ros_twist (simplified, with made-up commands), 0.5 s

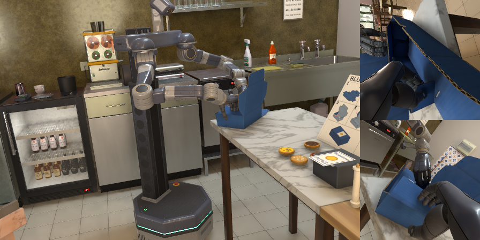R 489 -102 900, 4 39 -92, 9 92 39, 56, tips 15 11 124, 21 84 125, 4 80 125, -13 83 122, -27 86 109. L 527 116 863, 69 1 -73, 12 99 13, 0, tips 17 -42 124, 21 -55 127, 5 -50 123, -12 -45 120, -27 -50 109. Base. Camera 1131 -1536 1335, -53 80 -28, 85 53 -8

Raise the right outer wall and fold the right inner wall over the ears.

right_twist: {linear: {x: -0.073, y: 0.028, z: -0.001}, angular: {x: -0.12, y: 0.13, z: -0.63}}
right_gripper: {position: 0.077}
right_thumb: {thumb_x: 0.000, thumb_y: -0.012, thumb_z: 0.000}
right_index: {index_x: 0.000, index_y: 0.008, index_z: 0.000}
right_middle: {middle_x: 0.001, middle_y: 0.025, middle_z: 0.001}
right_ring: {ring_x: 0.000, ring_y: 0.012, ring_z: 0.000}
right_little: {little_x: 0.000, little_y: 0.009, little_z: -0.002}
left_twist: {linear: {x: 0.000, y: 0.000, z: 0.000}, angular: {x: 0.00, y: 0.00, z: 0.00}}
left_gripper: {position: 0.000}
left_thumb: {thumb_x: 0.000, thumb_y: 0.002, thumb_z: 0.000}
left_index: {index_x: 0.000, index_y: 0.000, index_z: 0.000}
left_middle: {middle_x: 0.000, middle_y: 0.000, middle_z: 0.000}
left_ring: {ring_x: 0.001, ring_y: 0.004, ring_z: -0.001}
left_little: {little_x: 0.000, little_y: 0.000, little_z: 0.000}
cmd_vel: {linear: {x: 0.000, y: 0.000}, angular: {z: 0.000}}
